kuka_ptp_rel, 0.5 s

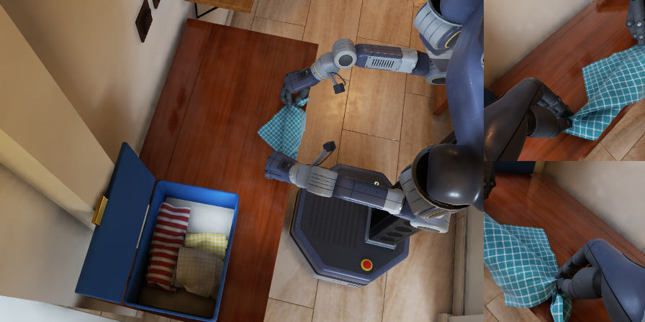R joints -42 -25 37 113 34 -50 -14, 380 -153 24, 7 21 -98, 94 31 14, 0, tips 14 42 125, 21 52 126, 5 53 126, -12 47 122, -27 49 109. L joints 28 -21 -32 114 13 -59 -21, 374 71 28, 4 -19 -98, -94 32 -10, 0, tips 13 -41 125, 21 -51 126, 4 -49 126, -12 -47 122, -28 -49 109. Torso joints 620. Base. Camera 401 558 1233, 7 -37 -93, -97 -23 2

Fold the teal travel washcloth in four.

R: PTP_REL {A1 0.01, A2 0.12, A3 0.29, A4 0.38, A5 0.04, A6 -0.57, A7 0.01}
R: GRIP(20.5)
R: SET_thumb({thumb_x -4.1, thumb_y -49.0, thumb_z 16.7})
R: SET_index({index_x 1.8, index_y 35.9, index_z 7.9})
R: SET_middle({middle_x -1.3, middle_y 27.8, middle_z 5.1})
R: SET_ring({ring_x -0.5, ring_y 20.8, ring_z 0.9})
R: SET_little({little_x -1.1, little_y 23.5, little_z 0.6})
